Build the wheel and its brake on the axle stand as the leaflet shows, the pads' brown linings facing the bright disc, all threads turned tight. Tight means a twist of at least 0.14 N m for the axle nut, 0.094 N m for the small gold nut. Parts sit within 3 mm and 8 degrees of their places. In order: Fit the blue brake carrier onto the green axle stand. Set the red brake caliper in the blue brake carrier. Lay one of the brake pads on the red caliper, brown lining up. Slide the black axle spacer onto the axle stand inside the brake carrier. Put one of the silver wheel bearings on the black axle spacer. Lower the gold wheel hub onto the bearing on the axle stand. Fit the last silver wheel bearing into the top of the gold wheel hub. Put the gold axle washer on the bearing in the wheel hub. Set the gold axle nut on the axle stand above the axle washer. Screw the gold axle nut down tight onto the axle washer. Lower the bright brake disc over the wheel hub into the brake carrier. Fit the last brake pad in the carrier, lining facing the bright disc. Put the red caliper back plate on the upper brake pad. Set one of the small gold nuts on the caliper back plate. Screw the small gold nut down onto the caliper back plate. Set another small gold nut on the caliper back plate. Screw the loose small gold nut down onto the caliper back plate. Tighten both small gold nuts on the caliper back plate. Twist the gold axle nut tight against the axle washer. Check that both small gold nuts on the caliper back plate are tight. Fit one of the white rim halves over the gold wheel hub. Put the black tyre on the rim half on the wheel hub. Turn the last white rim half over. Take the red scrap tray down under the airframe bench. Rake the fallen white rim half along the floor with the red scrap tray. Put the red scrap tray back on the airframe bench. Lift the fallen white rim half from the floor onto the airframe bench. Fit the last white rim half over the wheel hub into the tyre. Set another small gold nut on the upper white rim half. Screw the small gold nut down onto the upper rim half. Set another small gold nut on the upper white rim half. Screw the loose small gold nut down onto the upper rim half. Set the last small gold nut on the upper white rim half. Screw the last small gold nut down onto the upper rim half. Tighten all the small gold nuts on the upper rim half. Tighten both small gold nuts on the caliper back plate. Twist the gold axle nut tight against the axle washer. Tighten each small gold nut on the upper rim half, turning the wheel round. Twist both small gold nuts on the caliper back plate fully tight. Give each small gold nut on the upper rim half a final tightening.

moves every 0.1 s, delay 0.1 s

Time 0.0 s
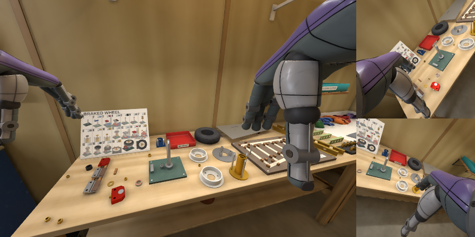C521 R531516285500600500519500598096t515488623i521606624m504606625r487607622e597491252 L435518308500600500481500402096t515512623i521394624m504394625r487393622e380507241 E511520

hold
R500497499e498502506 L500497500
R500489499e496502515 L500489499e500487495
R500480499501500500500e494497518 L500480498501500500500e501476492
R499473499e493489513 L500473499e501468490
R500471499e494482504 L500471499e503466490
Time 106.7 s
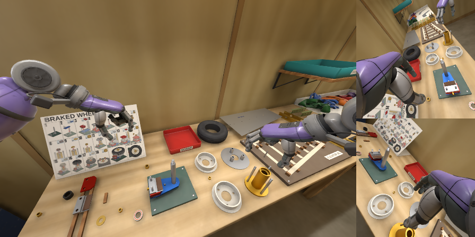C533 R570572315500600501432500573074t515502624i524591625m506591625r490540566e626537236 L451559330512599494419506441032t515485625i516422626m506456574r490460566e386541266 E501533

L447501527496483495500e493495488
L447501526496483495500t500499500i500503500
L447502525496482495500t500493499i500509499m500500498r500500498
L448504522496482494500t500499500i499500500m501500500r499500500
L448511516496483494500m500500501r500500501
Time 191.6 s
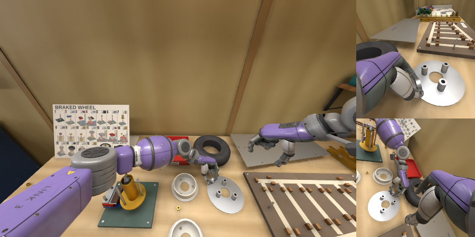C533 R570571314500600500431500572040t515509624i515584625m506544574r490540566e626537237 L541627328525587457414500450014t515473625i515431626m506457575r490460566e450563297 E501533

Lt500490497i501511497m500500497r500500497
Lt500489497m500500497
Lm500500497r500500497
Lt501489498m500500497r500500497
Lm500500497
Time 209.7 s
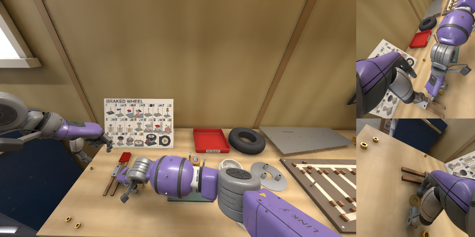C533 R446635321500600501413499549019t517523607i517571608m506544574r490540566e538573288 L437572317501600500427500431027t515482624i515424625m507456574r490460566e376526241 E501533

Ri500495500
Rt500502500i500495500
Rt500503500i500495500
Ri500498500
Rt500501499r500500499
Rt501503498i501497498m500500497r500500497
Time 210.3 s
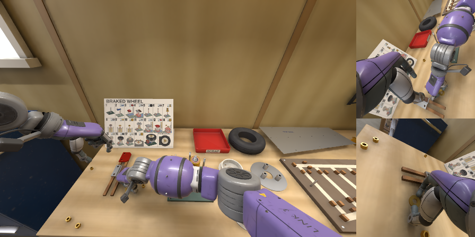C533 R446635321500600501413499549013t517526607i518565608m506544574r490540566e538573288 L437572317501600500427500431027t515482624i515424625m507456574r490460566e376526241 E501533

hold
Rt500504499i501495499m500500497r500500497
Rm500500497r500500497
hold
Rm500500497r500500497
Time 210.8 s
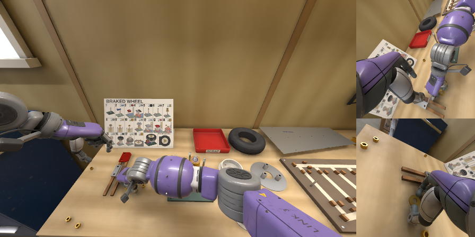C533 R446635321500600501413499549013t518527607i518565608m506544570r490540562e538573288 L437572317501600500427500431027t515482624i515424625m507456574r490460566e376526241 E501533

hold
R500501500m500500497r500501498
R500498500
R500493500
R500486500m500501498r500501499
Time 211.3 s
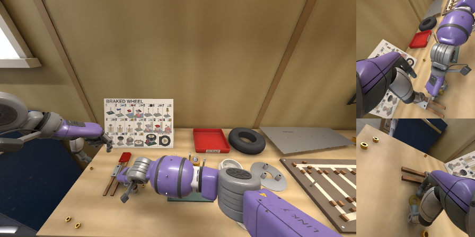C533 R446634321500600501413500549013t517527607i518565608m506544566r490541559e538573288 L437572317501600500427500431027t515482624i515424625m507456574r490460566e376526241 E501533

R501479500
R510472496
R521467492
R534468488499501500500
R542472485e546490505
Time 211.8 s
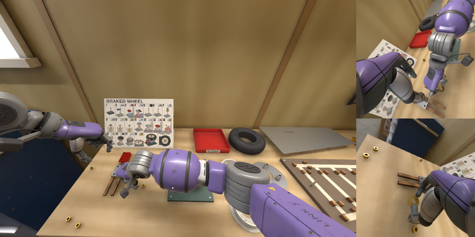C533 R451623320500600501413499549013t517527607i518565608m506545564r490542558e545570291 L437572317501600500427500431027t515482624i515424625m507456574r490460566e376526241 E501533

R545474484
R545474484
R546473487500501500500
R547473492
R546474498499501499500
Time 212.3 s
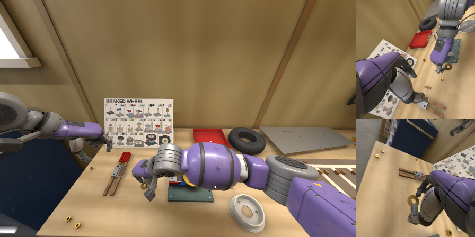C533 R473608312499600501414499550013t517527607i518565608m506545564r490542558e569565291 L437572317501600500427500431027t515482624i515424625m507456574r490460566e376526241 E501533

R546473504e542477492
R546473510e540475490
R544473515e537476488
R543473520499501500500e533477486
R542474523
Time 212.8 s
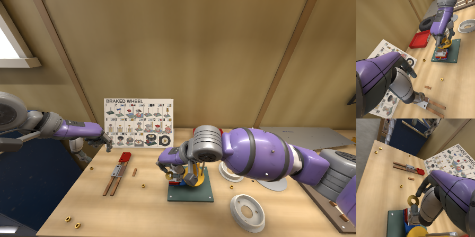C533 R497594315500600501414499551013t517527607i518565608m506545564r490542558e591554286 L437572317501600500427500431027t515482624i515424625m507456574r490460566e376526241 E501533

R542474525
R539479523
R529493517
R519507511500501499500
R509510505
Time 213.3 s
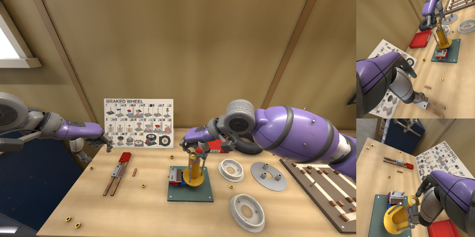C533 R517584326500600500414499552013t517527607i518565608m506545564r490542558e602546279 L437572317501600500427500431027t515482624i515424625m507456574r490460566e376526241 E501533

hold
hold
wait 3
R499500500
hold
hold
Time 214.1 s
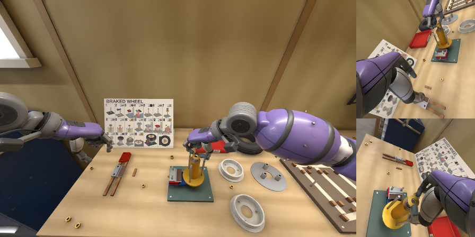C533 R519586327500600500415500552013t517527607i518565608m506545564r490542558e603547278 L437572317501600500427500431027t515482624i515424625m507456574r490460566e376526241 E501533

hold
R500502503497500504500
R500505504495500506500
R501507503496500505500
R500506501
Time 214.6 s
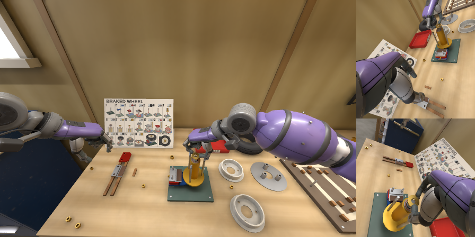C533 R519587328495600496415498553013t517527607i518565608m506545564r490542558e603548277 L437572317501600500427500431027t515482624i515424625m507456574r490460566e376526241 E501533

R500503500
hold
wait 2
R500504500499500499500
R500507500498500498500
R499508500
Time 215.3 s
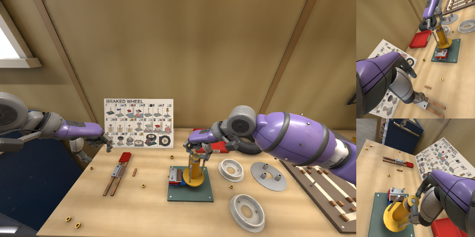C533 R519589328495600495415498553013t517527607i518565608m506545564r490542558e603549277 L437572317501600500427500431027t515482624i515424625m507456574r490460566e376526241 E501533

R499506500
R500504500499500500500
hold
hold
hold
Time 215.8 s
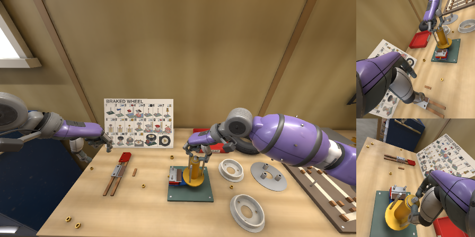C533 R519592328496600493415500553013t517527607i518565608m506545564r490542558e602550278 L437572317501600500427500431027t515482624i515424625m507456574r490460566e376526241 E501533

Rt500501499i500497498
Rt501500500i500499500
Rt500499500i500501500
Rt499498500i500502500
Rt499497500i500503500
Rt499496500i499506500m500499504r500499504
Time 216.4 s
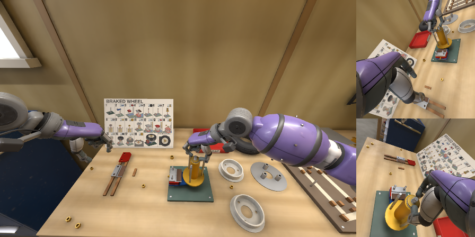C533 R519592328496600493415500553015t517526607i518566608m506545564r490542558e602550278 L437572317501600500427500431027t515482624i515424625m507456574r490460566e376526241 E501533

Rm500499507r500499505
Rt500499499i499503499m500499507r500499505
Rm500500505r500499504
Rm500500503r500499503
Rm500500502
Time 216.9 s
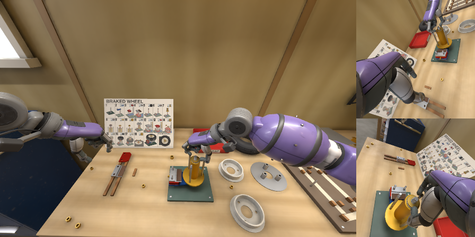C533 R519592328496600493415500553020t517523606i517571608m506543572r490540564e602550278 L437572317501600500427500431027t515482624i515424625m507456574r490460566e376526241 E501533

Rr500500501
Rm500500501
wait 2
Lt500501500i500499501m500500501
Lt500507501i501491502m499500512
Lt500518501i504484501m498486535
Lt500525499i505476499m499463546
Lt500522497i506479497m501443535
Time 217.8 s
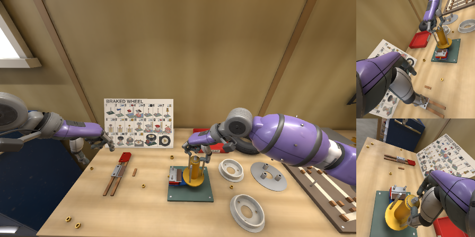C533 R519592328496600493415500553020t517523606i517571607m506543574r490540566e602550278 L437572317501600500427500431049t515494626i518411627m505450601r490460566e376526241 E501533

Li505488497m502453514
Lt500506499m501473502
hold
hold
hold
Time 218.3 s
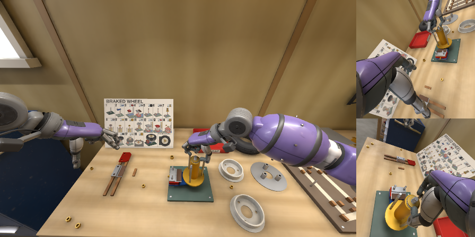C533 R519592328496600493415500553020t517523606i517571607m506543574r490540566e602550278 L437572317501600500427500431096t515512623i523398626m506394626r490460566e376526241 E501533

R500489500
R502478499
R515472496501502499500
R531473492501504499500
R545479488502506499500e531483469
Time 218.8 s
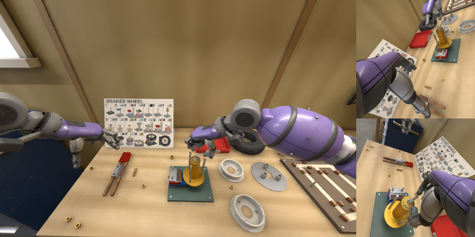C533 R523583327497600494416501554020t517523606i517571607m506543574r490540566e604547277 L437572317501600500427500431096t515512623i523398626m506394626r490460566e376526241 E501533

R553485486502508499500e534483460
R556489484502508499500e532485454
R555488485501508499500e528485452
R555489485501508498500
R553490485501508498500
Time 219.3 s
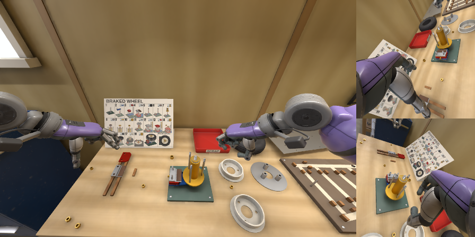C533 R550575320498600498424500565020t517523606i517571607m506543574r490540566e620539256 L437572317501600500427500431096t515512623i523398626m506394626r490460566e376526241 E501533

R548491487501507498500
R539492490501506499500
R523496494
R508499498
hold
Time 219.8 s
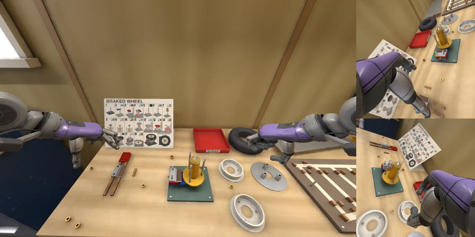C533 R569572314499600500431499572020t517523606i517571607m506543574r490540566e626532236 L437572317501600500427500431096t515512623i523398626m506394626r490460566e376526241 E501533

hold
B500501499
B500500491
B500500475
B500500458
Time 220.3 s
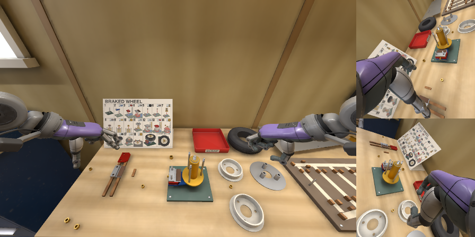C533 R569572314500600500431500572020t517523606i517571607m506543574r490540566e626532237 L437572317501600500427500431096t515512623i523398626m506394626r490460566e376526240 E501533

B500500444
B500499434
B500499430
B500499434
B500500440
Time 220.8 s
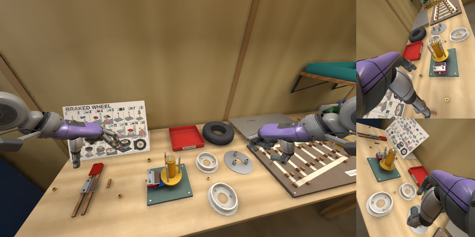C533 R569572314499600500431500572020t517523606i517571607m506543574r490540566e626532239 L437572317501600500427500431096t515512623i523398626m506394626r490460566e375526238 E501533

B500500453
B500500469
B500500486
hold
hold
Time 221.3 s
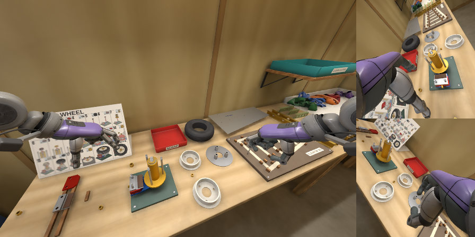C533 R569572314499600500431500572020t517523606i517571607m506543574r490540566e626532236 L437572317500600500427500431096t515512623i523398626m506394626r490460566e376526241 E501533

hold
hold
hold
L501510508500494500500t500495502i501503500m500505500
L502520516500489500500t500489502i501509500m500511500
L503527521500485500500t500488501m500511500
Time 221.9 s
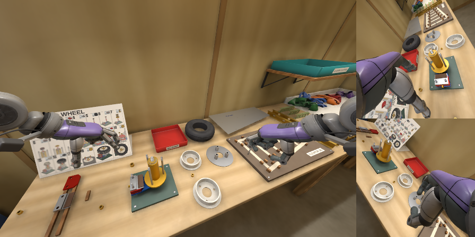C533 R569572314499600500431500572020t517523606i517571607m506543574r490540566e626533236 L437573318501600500429500429096t515511623i523400626m506395626r490460566e376526242 E501533

L503528524500483500500t500489500i500505498m500511499
L503529524500483500500i500506499m500511500
L503530524501482500500i500511500m500512500
L503530524501482501500t500497498i500512500m500512500
L504530524501483501500t500492500i500511500m500512500
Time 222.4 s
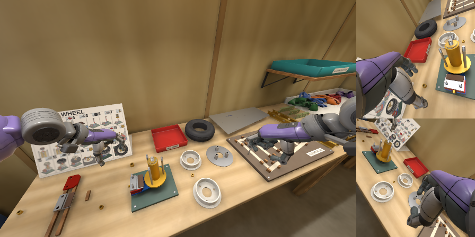C533 R569572314500600500431500572020t517523606i517571607m506543574r490540566e626532236 L439588330501600499453500412067t515496625i524414626m506414625r490460566e380524253 E501533

L504531525501483500500t500488500i500511500m500511500
L503530524501482500500t500489500i500505500m500505500
L503529524501482500500t500490500i500505500m500504500
L503529523501483500500t500500499
L503527522500484500500t500496499i499505499m500505499r500500499
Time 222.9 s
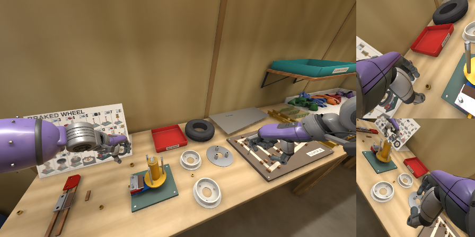C533 R569572314500600500431500572020t517523606i517571607m506543574r490540566e626532236 L441604343500600500483500401040t515482625i524428626m506428625r490460566e387527268 E501533

L502522518500487501500t500497500i500501500m500501500r500500501
L501513511501492501500i500499500m500499500r500500501
Lt500500501i500499500m500499500
L500500500t500496499i500502499m500502499r500500499
Lt500498500i500499500m500499500
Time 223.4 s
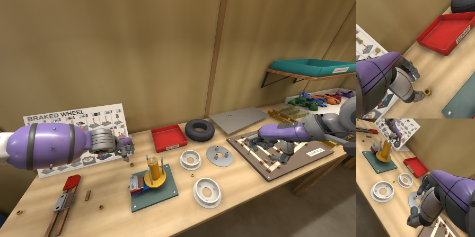C533 R569572314500600500431500572020t517523606i517571607m506543574r490540566e626532236 L441613350500600500502500400034t515479624i524430625m506430625r490460567e393532277 E501533

hold
Le498508497
Lr500500501e496517494
Le495521492
Le496522492
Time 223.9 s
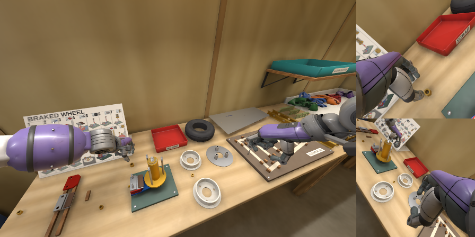C533 R569572314499600500431500572020t517523606i517571607m506543574r490540566e626532236 L442613350500600500501500400033t515477624i524429625m506429625r490460566e393535276 E501533

Le497521492
Le499521493
Le500521493
Le500522492
Le501522493
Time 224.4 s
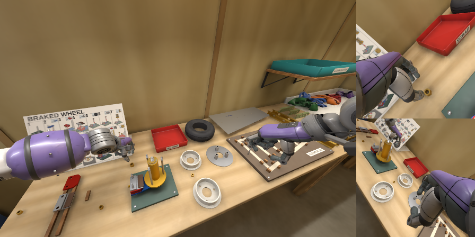C533 R569572314499600500431500572020t517523606i517571607m506543574r490540566e626532236 L442613350500600500501500400033t515477624i524429625m506429625r490460566e391546272 E501533

Le502522493
Le504522493
Le505522493
Le504517495
hold
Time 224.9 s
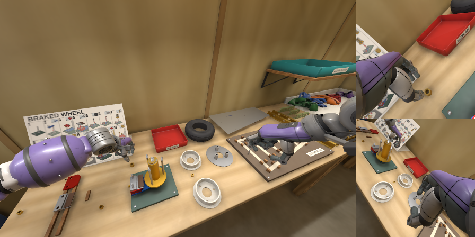C533 R569572314499600500431500572020t517523606i517571607m506543574r490540566e626532236 L441613350500600500501500400033t515477624i524429625m506429625r490460566e393558268 E501533

hold
hold
hold
L499515500500496499500
L498530500499493499500
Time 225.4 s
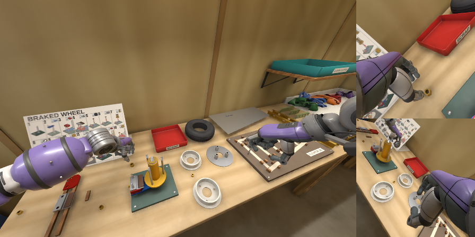C533 R569572314499600500431500572020t517523606i517571607m506543574r490540566e626532236 L441613350500600501502501400033t515477624i524429625m506429625r490460566e393560267 E501533

L499537500499494500500
L499533500500496500500
L499526499
L500518499500499500500
L500508500
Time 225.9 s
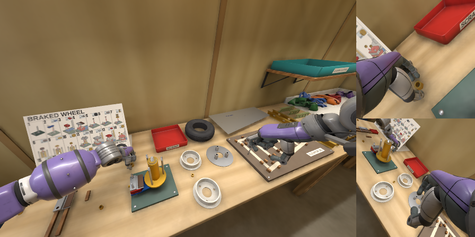C533 R569572314499600500431500572020t517523606i517571607m506543574r490540566e626532236 L441629350501600499510499400033t515477624i524429625m506429625r490460566e397567267 E501533

L500503500
Lt500499500
hold
Lt500497500i500502500m500502500
Lt500495500i500504500m500505500
Li500505500
Lt500494500i500505500m500505500
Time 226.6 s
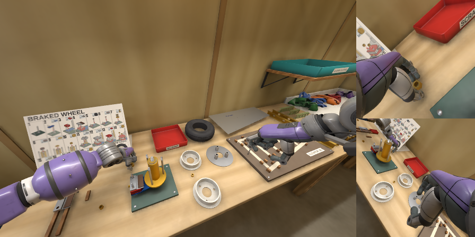C533 R569572314499600500431500572020t517523606i517571607m506543574r490540566e626532237 L441630350501600499510499401030t515477625i524432625m506433625r490460566e397567267 E501533

Lt500494499i500505500m500505500
Lt500493499i500505500m500505500
Lt500493499i500505500m500505500
Lt500495500i500505500m500505500
Lt500499500i500505500m500505500
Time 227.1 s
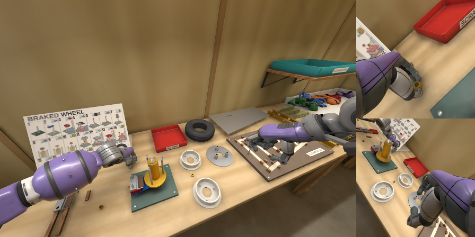C533 R569572314499600500431500572020t517523606i517571607m506543574r490540566e626532236 L441630350501600500510500401017t515471624i524439626m506440625r490460566e397567267 E501533

Lt500501500i500506500m500499500
Lt500496499i500502499m500502499
Lt501489497i499503498m500504498r500500498
Lt502484495i498505497m500507497r500500497
Lt502484496i498506498m500507497r500500497
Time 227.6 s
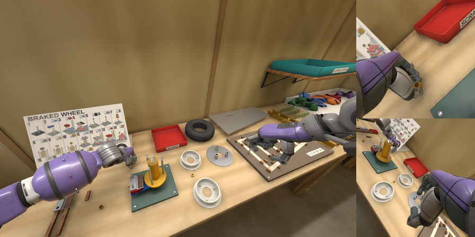C533 R569572314499600500431500572020t517523606i517571607m506543574r490540566e626532236 L441630350501600500510500401014t515470624i524442625m506441625r490460565e397567267 E501533

Li499506498r500500497
Lt501486496r500500497
Lr500500497
hold
Lr500499497
L500501499
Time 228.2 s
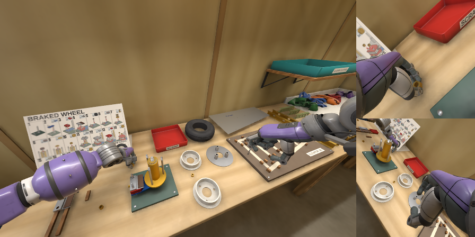C533 R569572314499600500431500572020t517523606i517571607m506543574r490540566e626532236 L441630350501600500510500401013t516469624i524442625m506441625r490460560e397567267 E501533

L500494499
L500484500t500487496m499508497r500499498
L501469500t500489497i499504499m499507497
L503459498t500491498m500506498
L507452495r499499499e492481503
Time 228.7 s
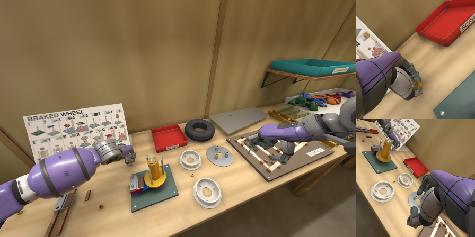C533 R569572314499600500431500572020t517523606i517571607m506543574r490540566e626532236 L441624350500600500510500401013t516469624i524442625m506441625r490458557e396565267 E501533

L510449493500501500500m500506497e493480505
L512449492t500488497m499507497e496482506
L513449491500502500500t500487496i499505498m499508496e498484508
L515448491t500486496e500484510
L517452489499502500500e503485512
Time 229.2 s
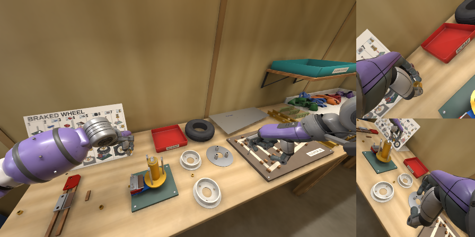C533 R569572314499600500431500572020t517523606i517571607m506543574r490540566e626532236 L446597346501600501509500400012t516469624i524443625m506441625r489457556e393556269 E501533

L522454486499502500500
L528461482499503500500
L535476477500503500500
L541489473500504500500
L543499471499504500500
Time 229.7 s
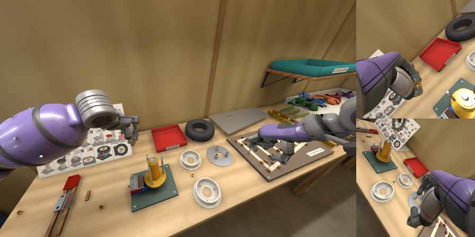C533 R569572314500600500431500572020t517523606i517571607m506543574r490540566e626532236 L459576338501600500504500400012t516469624i524443625m506441625r489457556e397551277 E501533

L541503473499504500500
L530511480500503500500
L516518489500502500500
L506514496t498489497i499503499m500507497
L502506499t498491497i499502499m500506497
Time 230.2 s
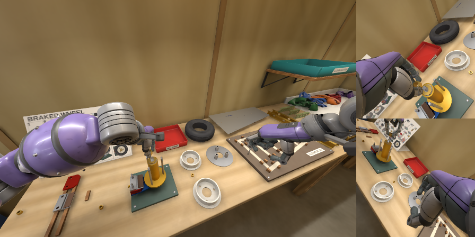C533 R569572314499600500431500572020t517523606i517571607m506543574r490540566e626532236 L476580326500600500499500400012t516469624i524443625m506441625r489457556e405555283 E501533

hold
hold
L501504501500500502500e501498502
L502508502501501503500
L502509502
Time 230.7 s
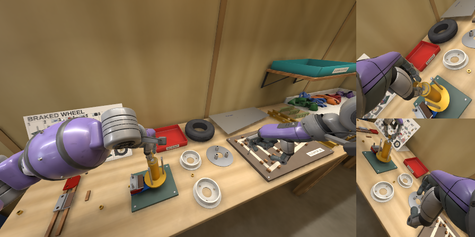C533 R569572314499600500431500572020t517523606i517571607m506543574r490540566e626532236 L477582326499600500498500400013t514469624i523442625m506441625r489457556e406556284 E501533

L501508500500500501500
hold
L500502500
hold
hold
